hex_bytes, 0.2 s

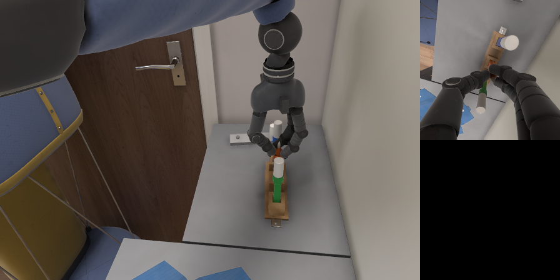R 111 450 548, 1 100 0, 99 -1 14, 0, tips 0 -11 176, 15 7 176, -15 17 179. Camera 590, -6 60 80, 100 9 0

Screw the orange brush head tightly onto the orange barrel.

8128008028007FDB65FFF8008008008008008008007F47FE
